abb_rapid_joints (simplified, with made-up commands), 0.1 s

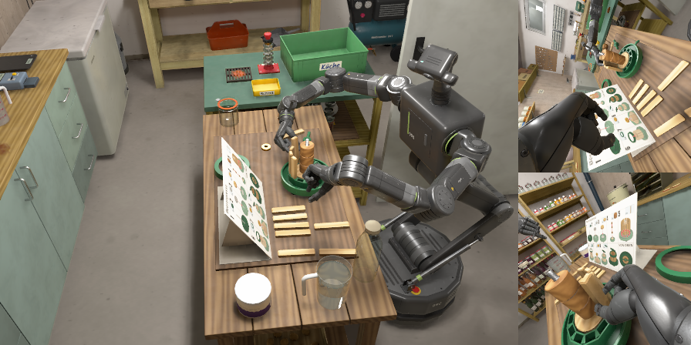R joints 71 63 -66 91 139 -45 5, 533 -192 131, -26 86 -44, 96 29 0, 10, tips 16 29 125, 15 64 126, 7 45 65, -10 42 57, -22 42 52. L joints 101 34 -51 56 103 -91 -87, 645 220 296, 51 -13 -85, 24 97 0, 16, tips 15 -25 124, 15 -69 125, 7 -43 74, -10 -40 66, -22 -39 60. Torso joints 195. Base. Camera 1087 1158 1286, -22 -72 -66, -95 32 -4
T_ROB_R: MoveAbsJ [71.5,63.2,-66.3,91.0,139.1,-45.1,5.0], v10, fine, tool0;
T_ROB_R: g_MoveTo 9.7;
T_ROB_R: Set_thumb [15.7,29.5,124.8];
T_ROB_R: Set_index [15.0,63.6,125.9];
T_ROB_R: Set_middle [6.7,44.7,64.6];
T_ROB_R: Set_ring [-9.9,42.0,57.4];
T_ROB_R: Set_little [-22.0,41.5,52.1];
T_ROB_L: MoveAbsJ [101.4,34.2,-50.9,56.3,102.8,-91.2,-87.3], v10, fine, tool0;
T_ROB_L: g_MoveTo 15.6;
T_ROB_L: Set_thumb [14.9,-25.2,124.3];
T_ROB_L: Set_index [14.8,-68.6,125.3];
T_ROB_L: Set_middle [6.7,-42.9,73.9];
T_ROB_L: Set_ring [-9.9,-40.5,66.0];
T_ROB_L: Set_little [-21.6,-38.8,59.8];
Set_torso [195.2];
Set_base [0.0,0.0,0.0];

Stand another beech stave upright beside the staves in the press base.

T_ROB_R: MoveAbsJ [71.6,63.1,-66.6,91.0,138.5,-45.0,5.2], v20, fine, tool0;
T_ROB_R: g_MoveTo 0.0;
T_ROB_R: Set_thumb [16.1,36.7,122.3];
T_ROB_R: Set_index [16.1,55.5,123.8];
T_ROB_R: Set_middle [6.7,44.8,64.9];
T_ROB_R: Set_ring [-10.1,42.3,56.7];
T_ROB_R: Set_little [-21.7,41.5,52.1];
T_ROB_L: Set_thumb [15.1,-25.1,124.3];
T_ROB_L: Set_index [14.6,-68.3,125.2];
T_ROB_L: Set_middle [6.7,-42.9,73.8];
T_ROB_L: Set_ring [-9.9,-40.5,66.1];
T_ROB_L: Set_little [-21.4,-38.8,59.8];
Set_base [-0.1,0.0,0.0];
